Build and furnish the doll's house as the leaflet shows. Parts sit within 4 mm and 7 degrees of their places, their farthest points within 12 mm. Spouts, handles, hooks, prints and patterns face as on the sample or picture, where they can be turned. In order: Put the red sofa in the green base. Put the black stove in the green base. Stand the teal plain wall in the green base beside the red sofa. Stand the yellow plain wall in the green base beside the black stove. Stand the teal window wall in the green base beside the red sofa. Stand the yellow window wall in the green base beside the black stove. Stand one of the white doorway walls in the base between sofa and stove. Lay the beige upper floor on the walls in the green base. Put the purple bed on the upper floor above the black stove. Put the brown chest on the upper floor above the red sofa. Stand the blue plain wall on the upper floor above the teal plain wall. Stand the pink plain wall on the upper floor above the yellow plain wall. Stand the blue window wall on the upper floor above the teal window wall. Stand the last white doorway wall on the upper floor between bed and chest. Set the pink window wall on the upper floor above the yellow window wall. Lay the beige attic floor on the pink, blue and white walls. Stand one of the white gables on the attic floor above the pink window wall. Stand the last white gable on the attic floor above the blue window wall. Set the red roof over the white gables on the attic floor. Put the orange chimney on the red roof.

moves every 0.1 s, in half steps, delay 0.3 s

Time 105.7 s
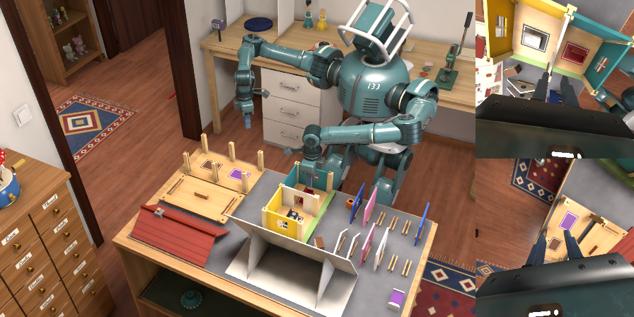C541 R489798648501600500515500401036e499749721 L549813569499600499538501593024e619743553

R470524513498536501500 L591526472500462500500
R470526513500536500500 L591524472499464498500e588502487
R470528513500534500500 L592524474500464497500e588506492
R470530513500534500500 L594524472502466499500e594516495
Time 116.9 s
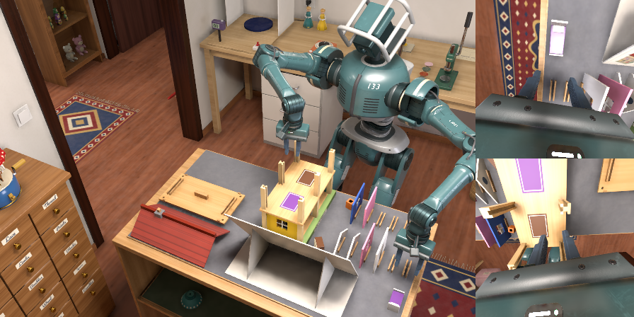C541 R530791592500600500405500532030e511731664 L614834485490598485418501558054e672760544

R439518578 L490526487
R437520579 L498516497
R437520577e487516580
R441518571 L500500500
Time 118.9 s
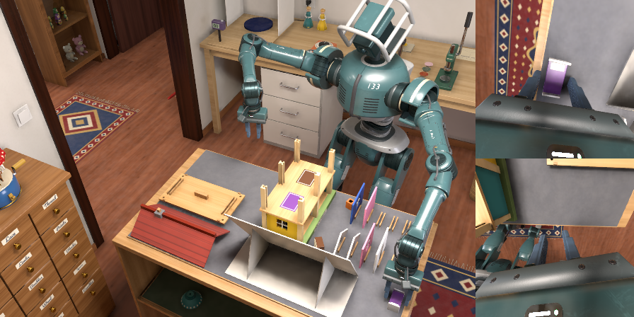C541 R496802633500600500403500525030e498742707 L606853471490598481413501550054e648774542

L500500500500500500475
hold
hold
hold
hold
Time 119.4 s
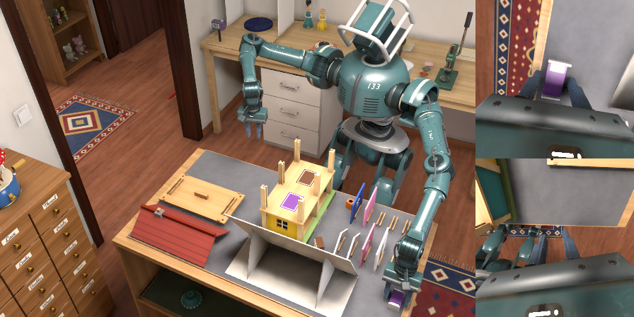C541 R497802633500600500403500525030e498742707 L605854471490598481413501550051e647775542

hold
L500494500500500500493
L500482500500500500504
L500462503
L498444507
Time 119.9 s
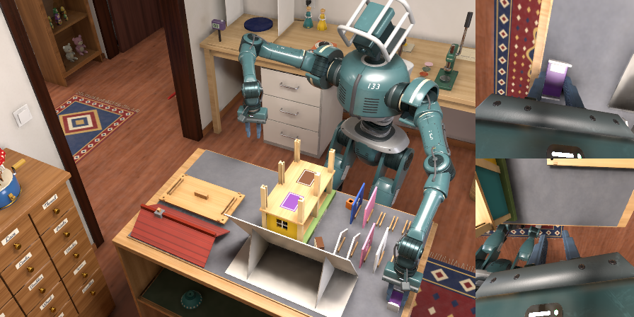C541 R496802633500600500403500525030e498742707 L605854471490598481413501550035e647775542

L492428516
L487416532
L481414549e543438501
L474420562502500499500
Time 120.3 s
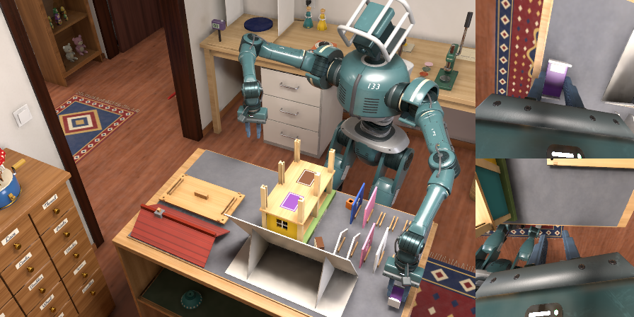C541 R496802633500600500403500525030e498742707 L605847471490598481413501550035e651770542

L468430574
L464442582
L462452586
L460458590502502499500
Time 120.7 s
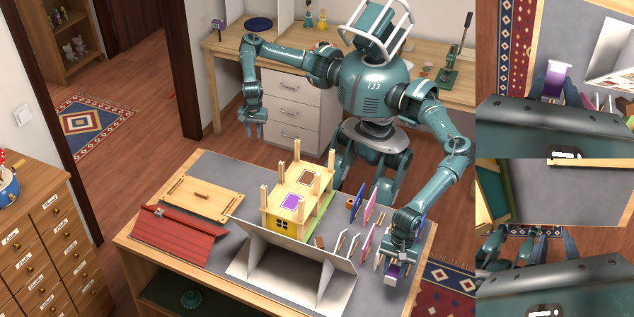C541 R497802633500600500403500525030e498742707 L601829481490598480413501550035e660758542

L455462591
L451466589e486470505
L447470587
L442474586
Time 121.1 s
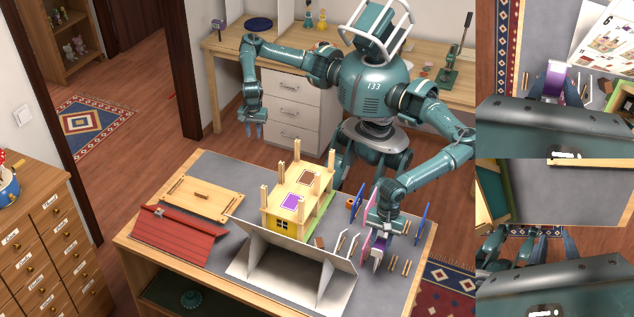C541 R497802633500600500403500525030e498742707 L592817499491598481413502550035e664751543

L435480583
L430484580
L425488573e432478509
L420492570e422480513
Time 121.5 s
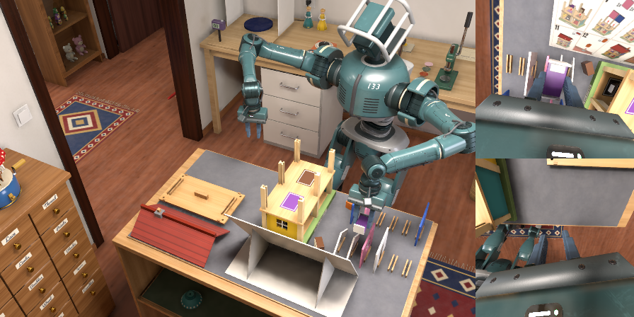C541 R497802633500600500403500525030e498742707 L581810518490598481414501550035e659745544

L415496563e418488516
L413502560500502500500e413496520
L410506557e412502526
L409508555e411506531
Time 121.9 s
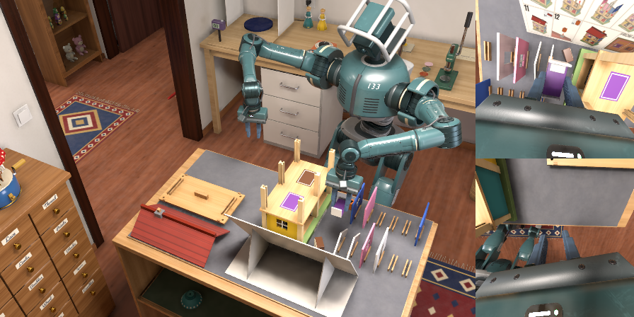C541 R497802633500600500403500525030e498742707 L564808535490598481414501550035e644741546

L412514553e415510536
L419518548
L434522539
L454522529500500503500
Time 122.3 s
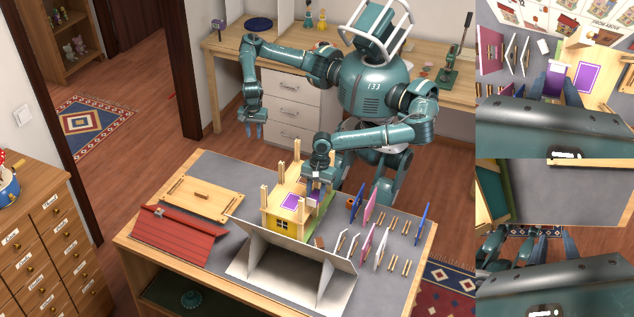C541 R497802633500600500403500525030e498742707 L545809548491598481414501551035e624741552

L473524517
L489524506
L497520500
hold
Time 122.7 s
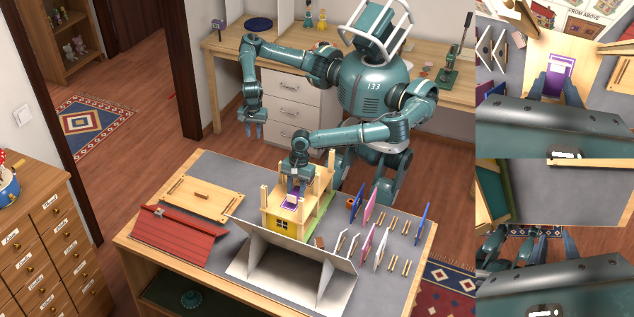C541 R496802633500600500403500525030e498742707 L530813557490598481414501551035e610745559

hold
hold
L500502500
L499504498
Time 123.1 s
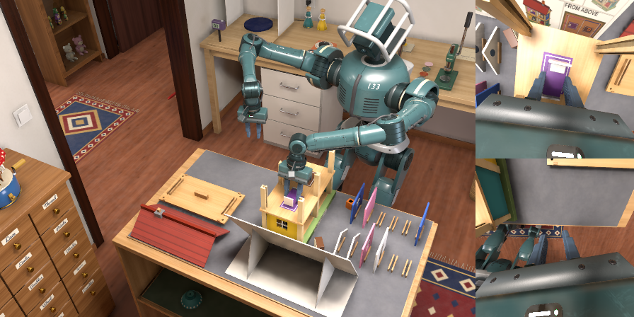C541 R496802633500600500403500525030e498742707 L529817557489598481414501551035e608747559

L500506497
L500508497
L499510498500498500500
L499510498
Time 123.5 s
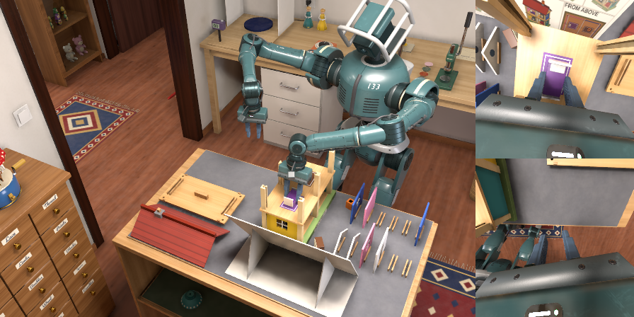C541 R496802633500600500403500525030e498742707 L529818557489598481414500551035e608747559

L499508498
hold
L500502500
hold
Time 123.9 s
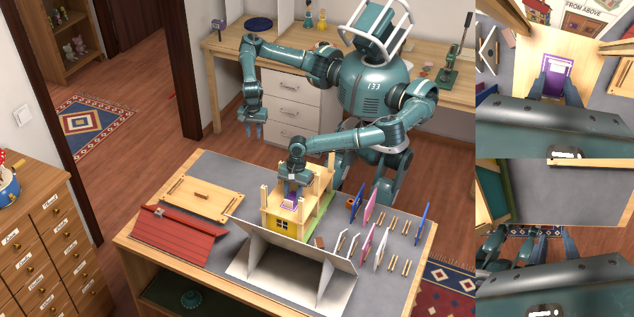C541 R496802633500600500403500525030e498742707 L529820557490598481414500550035e608748559

hold
L500502500502500499513
hold
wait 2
L501492502
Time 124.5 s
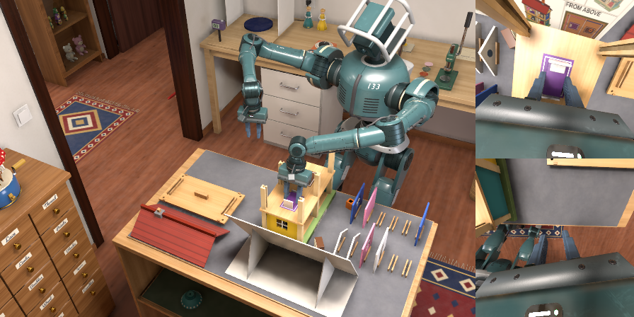C541 R497802633500600500403500525030e498742707 L528820557489598481414500550036e607748559

L502480503
L505466506
L504452509
L504454509500496500518
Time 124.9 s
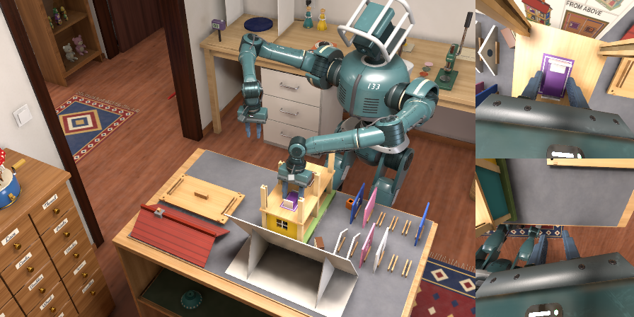C541 R496802633500600500403500525030e498742707 L529820557490598482414500550048e607748559

L501472504499494498500
L498490501500494497500
L498498501
hold
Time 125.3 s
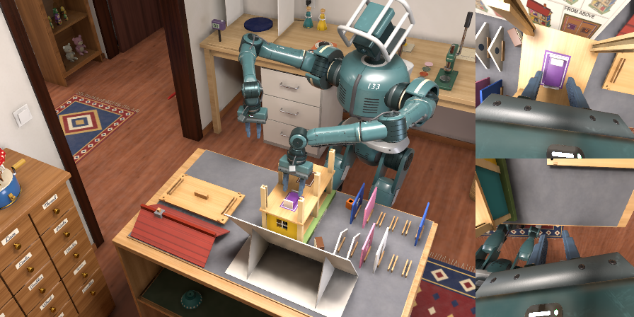C541 R497802633500600500403500525030e498742707 L529811559490598481413500549051e609744560

hold
hold
hold
hold
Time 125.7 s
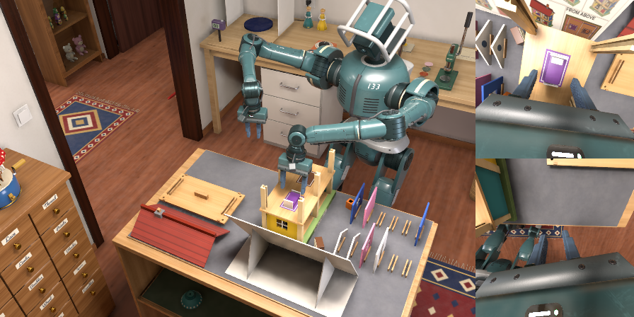C541 R497802633500600500403500525030e498742707 L529810559491598481412501547066e608743560

R500496500 L500496500
R500484500e502480499 L500484500e500480500
R500468500e502462499 L500466500e500462500
R500456500e500454500 L500454500e500454500
R501452502e500456500 L500454500e500454500
R500454500e500456500 L500456500e500456500
